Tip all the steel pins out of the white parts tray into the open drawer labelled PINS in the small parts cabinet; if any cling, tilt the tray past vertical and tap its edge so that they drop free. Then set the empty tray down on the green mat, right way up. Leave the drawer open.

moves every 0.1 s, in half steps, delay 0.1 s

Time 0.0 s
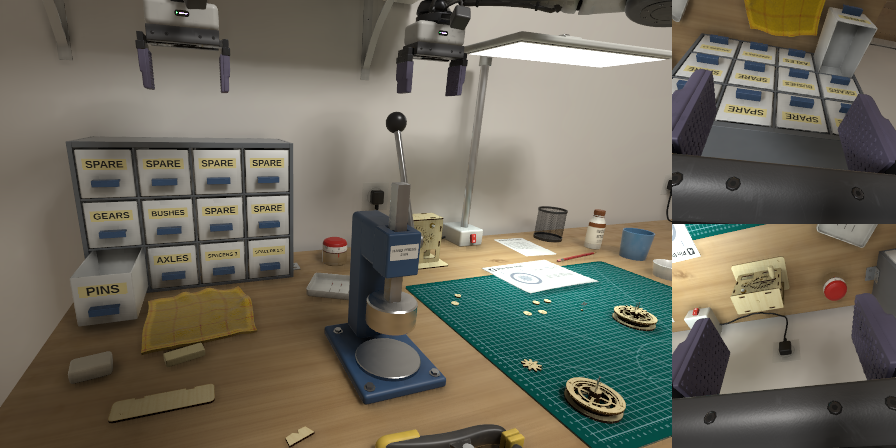C516 R541486432500600500405500470094e609450387 L442490399500600500405500469094e380454346

hold
B500503500
B500511500
B500523500
B500535499
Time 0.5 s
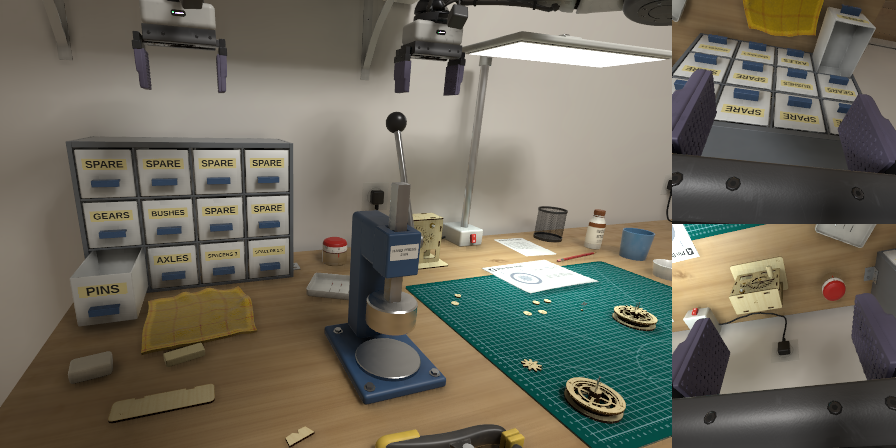C516 R537486430500600500405500470094e604450386 L438490398500600500405500469094e376454345

B500545499
B500553499
B500559499
B499564499
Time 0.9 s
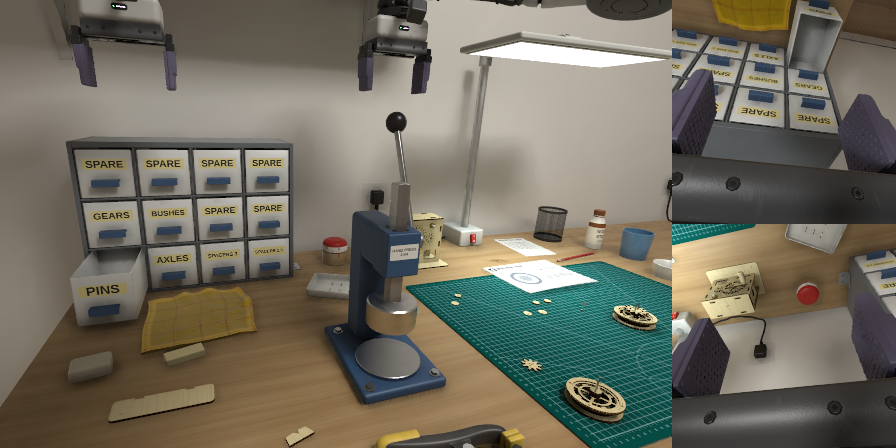C516 R517486424500600500405500470094e584450379 L418490392500600500405500470094e356454339

B499568499
B500568499
B500566499
B499563499
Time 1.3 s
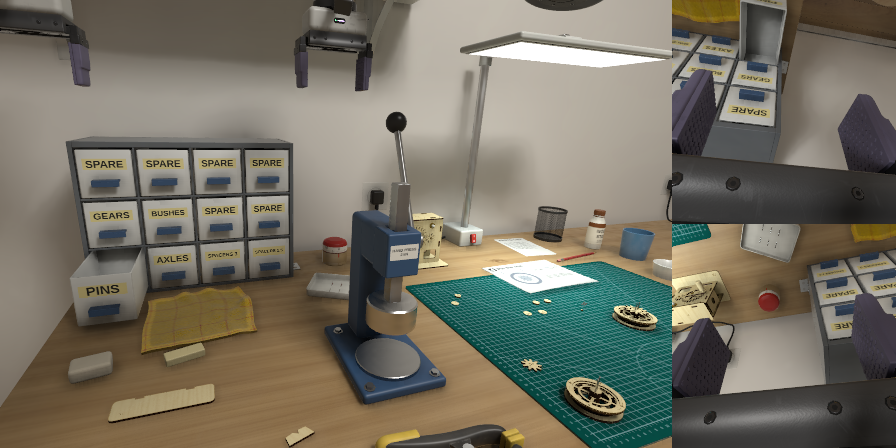C516 R490486415500600500405500470094e557450370 L390490383500600500405500470094e329454331

B499558498
B500550499
B500541499
B499531499
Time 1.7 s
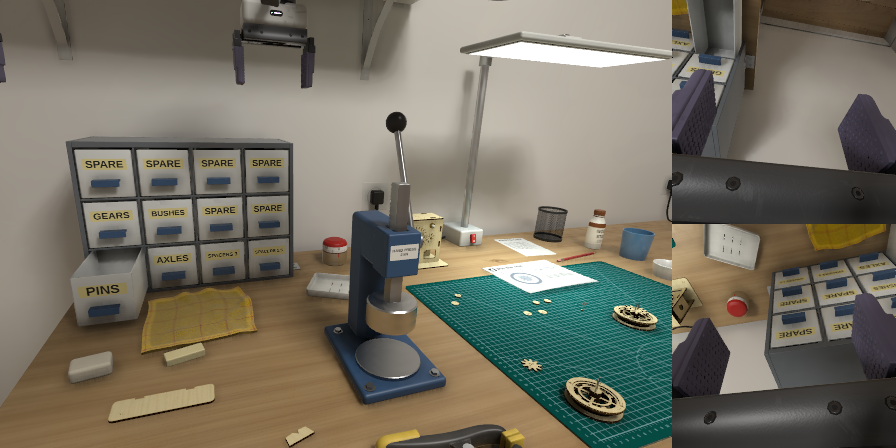C516 R469486408500600500404500471094e537450363 L370490377500600500404500470094e308454324

B499520499
B500509500
hold
hold
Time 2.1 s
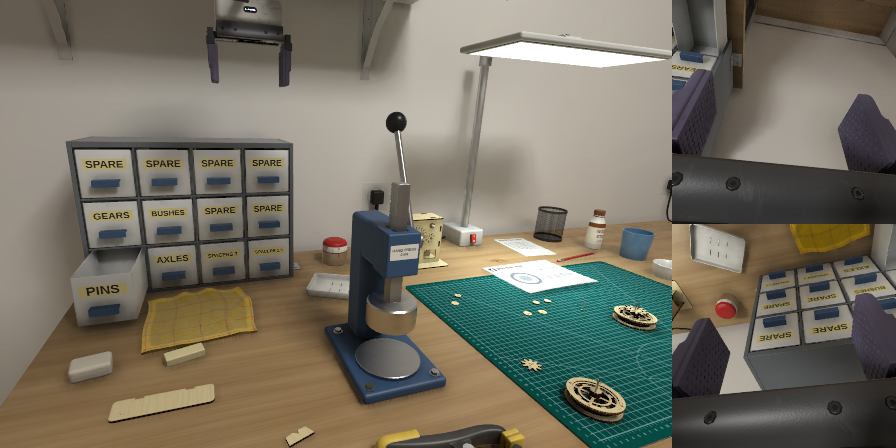C516 R464486406500600500404500471094e532450361 L365490375500600500404500471094e303454323

hold
hold
hold
R504514503500508500460
R507530505500518500460
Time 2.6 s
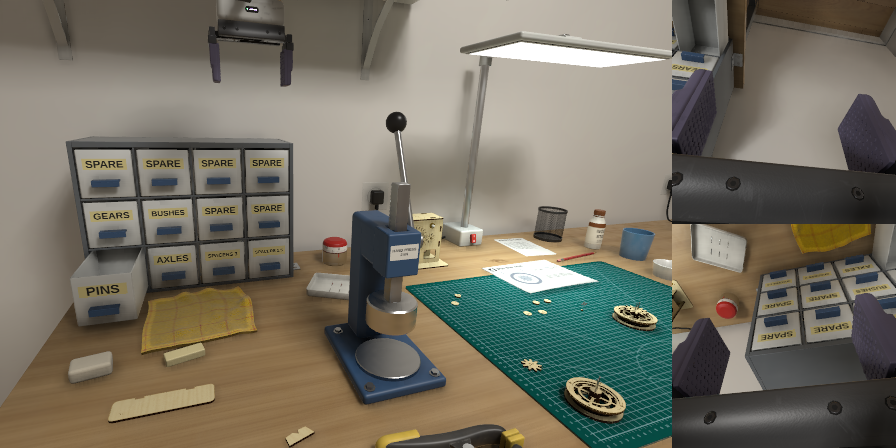C516 R465486406500600500404500471094e532450361 L365490375500600500404500470094e303454323

R506544508503524501460
R505552509503530501500
R502558508503534501460
R497562506503536501460
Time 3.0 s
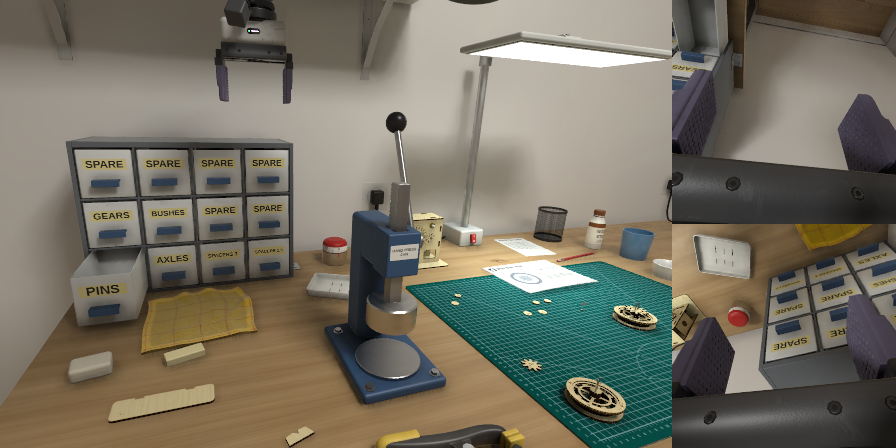C516 R466494408500600501401500487081e532453359 L365490375500600500404500470094e303454323

R495564507502538499460
R495564507504538498460
R495564507504538500464
R496564505504538500500
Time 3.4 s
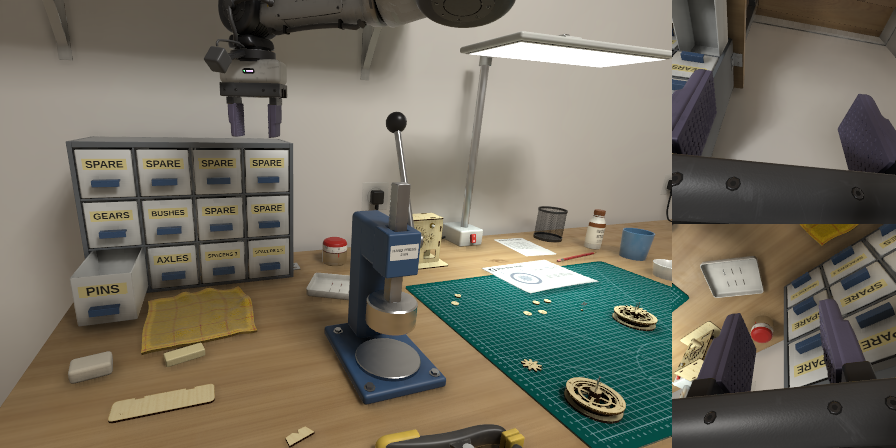C516 R465508409501600503401500515045e530459359 L365490375500600500404500470094e303454323

R497562508502538499500
R500562509502538499500
R505562509504538498500
R509560509504538498500
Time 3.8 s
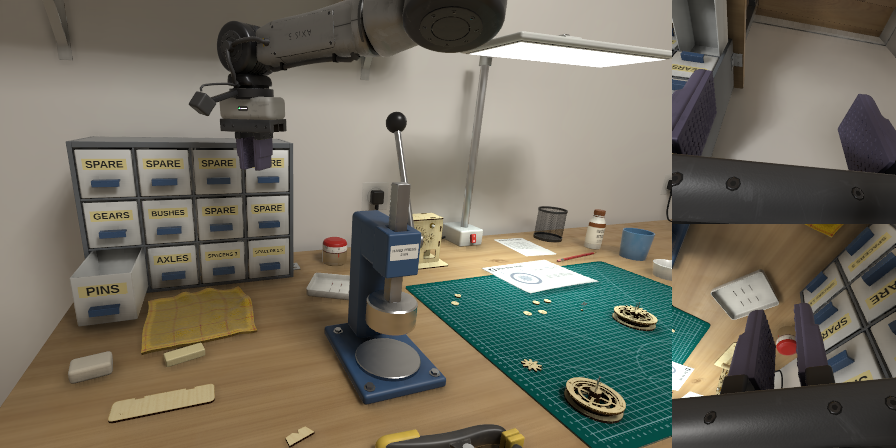C516 R464521411502600504409500542018e527465358 L365490375500600500404500470094e303454323

R513558511502536499500
R516556514502536499500
R521556514504538498500
R525554514504538498500
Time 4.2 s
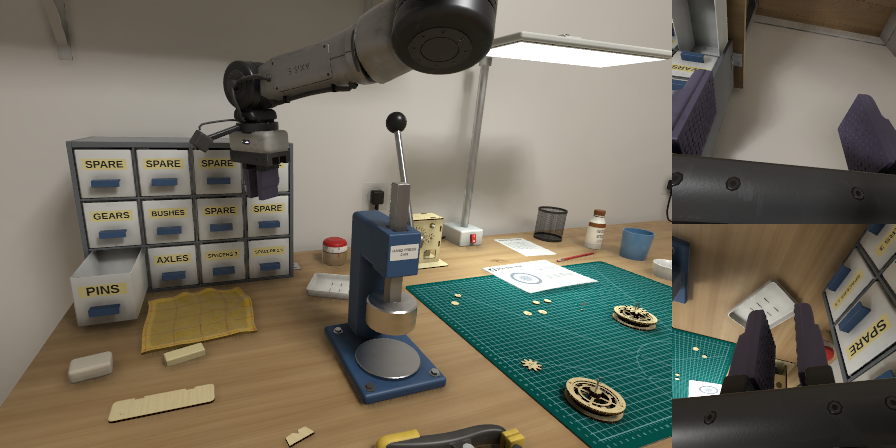C516 R467534413505600505424500565018e524471357 L365490375500600500404500470094e303454323

R529552516502538499500
R532550517502538499500
R534550518503538496500
R538546516503538496500
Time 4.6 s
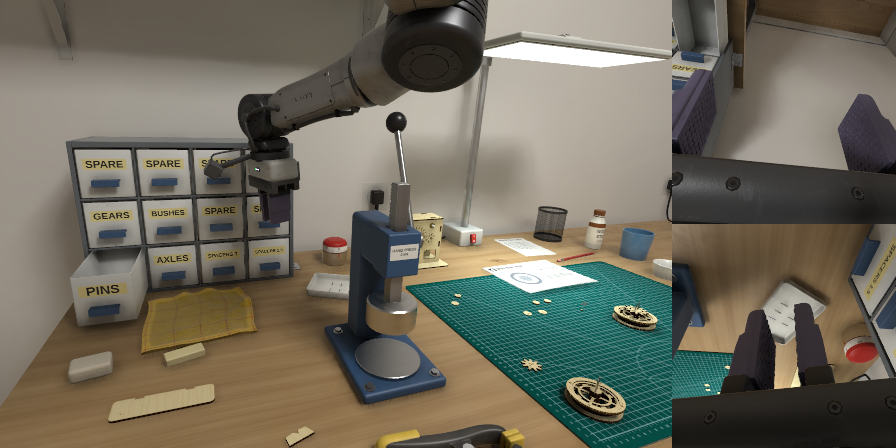C516 R473545416507600504445500584018e521475356 L365490375500600500404500470094e303454323

R538542516502536499500
R540542515501536497500
R540538515501538497500
R535536515501538497500
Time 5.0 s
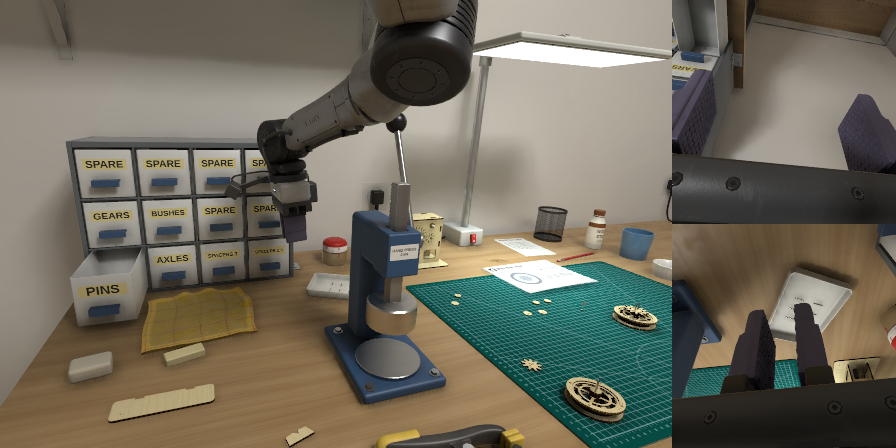C516 R482556420511599502473501596018e517479355 L365490375500600500404500470094e303454323

R534532514501538497500
R530528509501538497500
R523524506501534497500
R516520505501530497500
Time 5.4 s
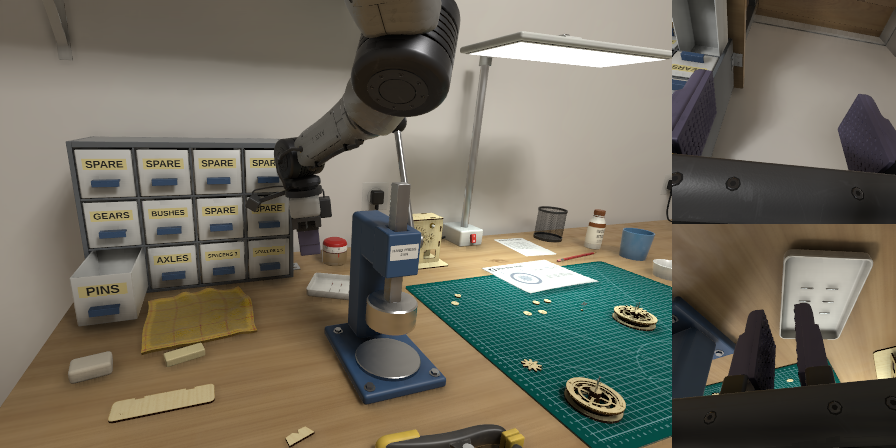C516 R488562423512599500498500600018e514481356 L365490375500600500404500470094e303454323

R509514504501526497500
R505508502501520497500
R503504501500510500500
hold
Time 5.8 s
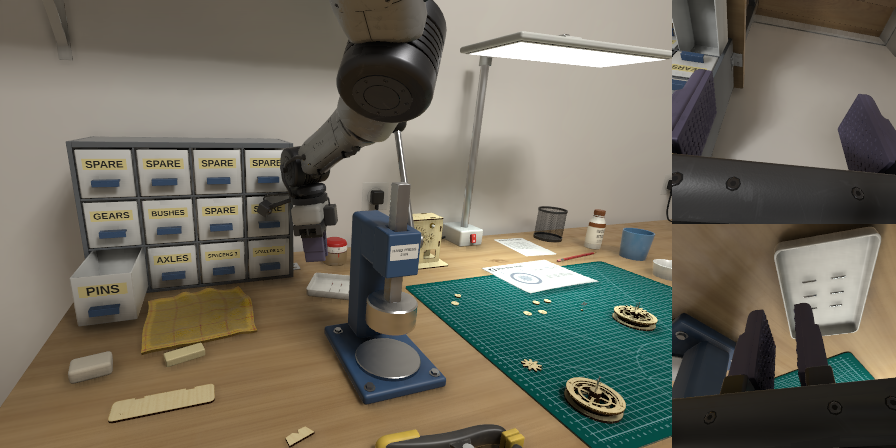C516 R491565423514599498518500598018e511483356 L365490375500600500404500470094e303454323

hold
hold
R505520497
R511542494
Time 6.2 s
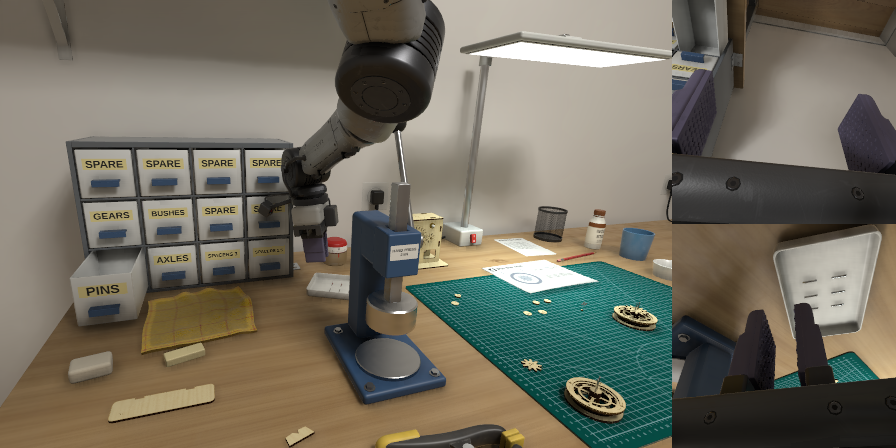C516 R491565423513599497519500598018e511483356 L365490375500600500404500470094e303454323

R511556492
R512558493
R510552497
R508544498
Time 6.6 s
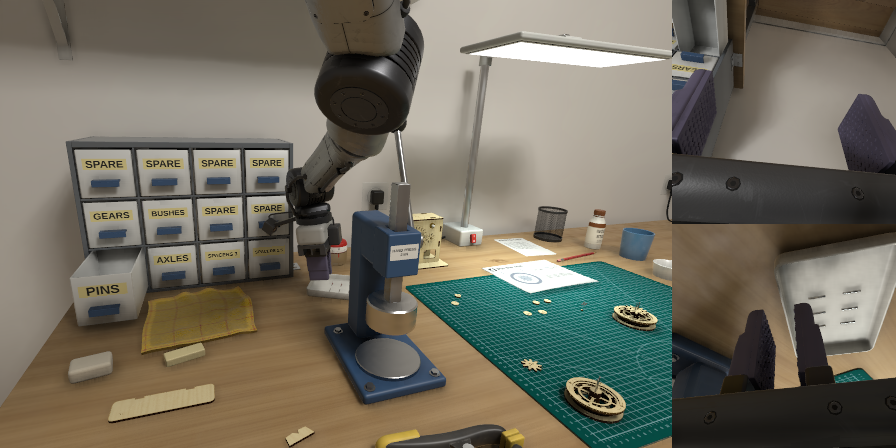C516 R494577422513599497518500598018e502488357 L365490375500600500404500470094e303454323

R504534500
R502524499
R502512499
R502504499
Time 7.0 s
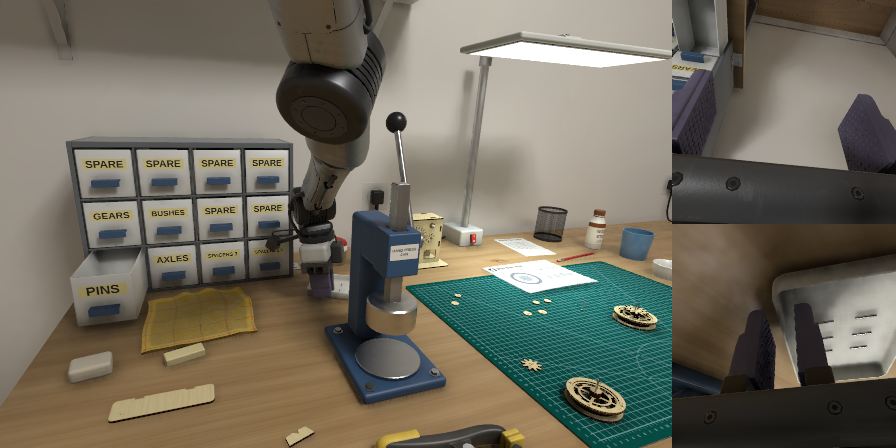C516 R494584422513599497518500598018e494489358 L365490375500600500404500470094e303454323

hold
hold
R500500500502500499481
hold
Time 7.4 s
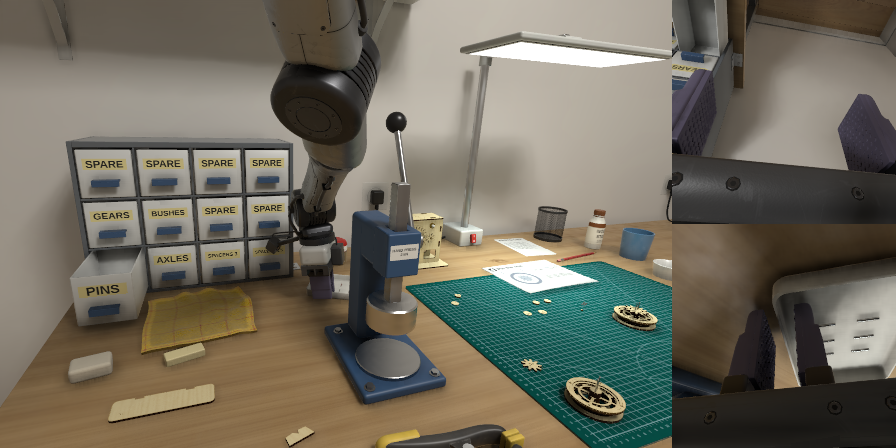C516 R495584422513599497518500598018e495489358 L365490375500600500404500470094e303454323

hold
hold
hold
R500500500
hold
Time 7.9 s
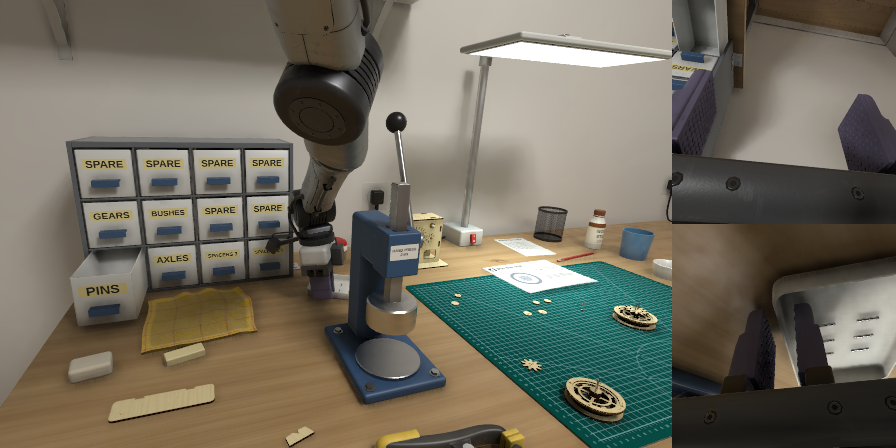C516 R495584422514599498518499598018e495489357 L365490375500600500404500470094e303454323

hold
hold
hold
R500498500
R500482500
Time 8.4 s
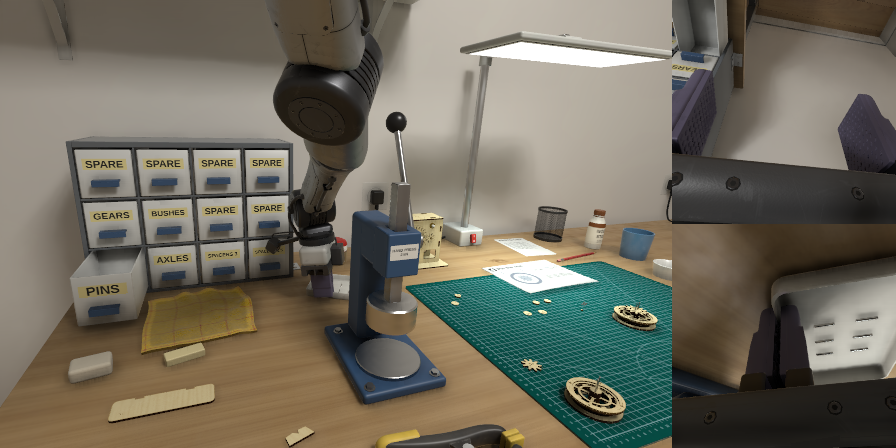C516 R495584422514599498518499598002e495489357 L365490375500600500404500470094e303454323

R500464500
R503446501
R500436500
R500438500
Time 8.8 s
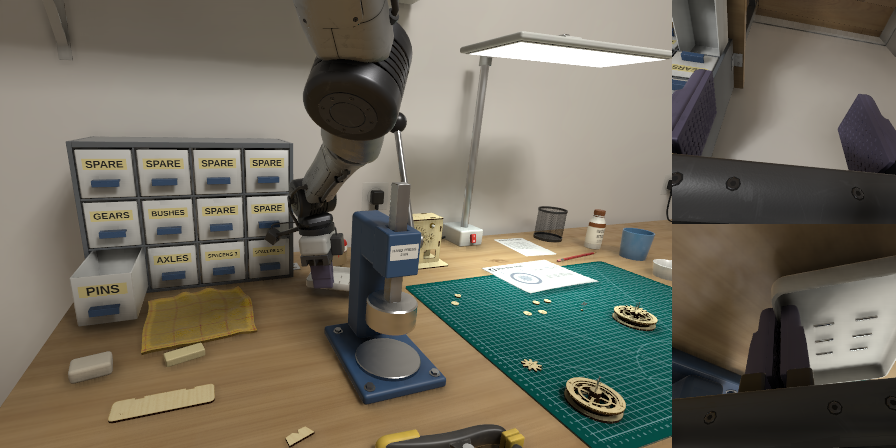C516 R495576422514599498518499598003e508486355 L365490375500600500404500471094e303454323

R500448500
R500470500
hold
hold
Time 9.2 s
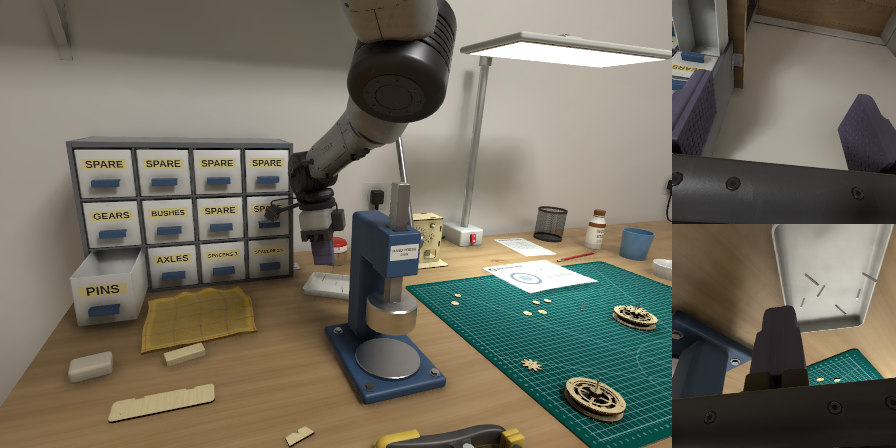C516 R495567422514599498518499598000e514483355 L365490375500600500404500470094e303454323

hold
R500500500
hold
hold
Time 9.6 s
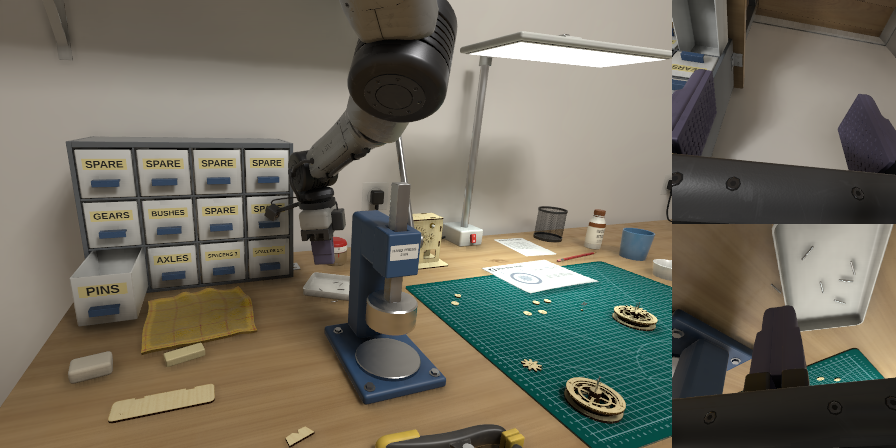C516 R495567422514599498518499598000e514483355 L365490375500600500404500470094e303454323

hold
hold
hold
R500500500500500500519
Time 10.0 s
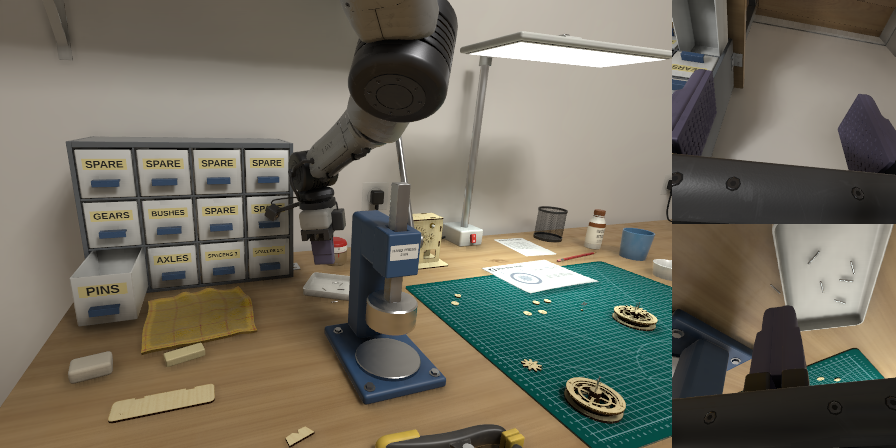C516 R495567422514599498518499598000e514483355 L365490375500600500404500470094e303454323

hold
hold
hold
hold
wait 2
